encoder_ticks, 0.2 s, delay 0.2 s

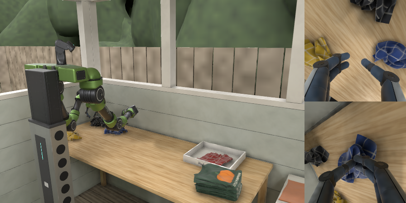R joints -17 36 62 63 -68 108, 678 123 881, 8 46 -88, -15 -87 -47, 0, tips 0 -8 144, 12 5 146, -12 6 146. L joints 26 17 117 41 -112 133, 508 350 962, 0 0 -100, 71 -70 0, 26, tips 0 22 145, 12 -21 147, -12 -21 147. Torso joints 578. Base. Camera -909 -1473 1659, 76 60 -25, 61 -79 -2
1849,2457,2748,2763,1274,3275,0,0,-8,144,12,5,146,-12,6,146,2339,2242,3384,2516,770,3566,26,0,22,145,12,-21,147,-12,-21,147,578,0,0,2048

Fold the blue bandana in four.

1838,2468,2733,2761,1285,3277,19,0,-19,146,12,17,147,-12,17,147,2339,2242,3384,2516,770,3566,26,0,22,146,12,-21,147,-12,-21,147,578,0,0,2048
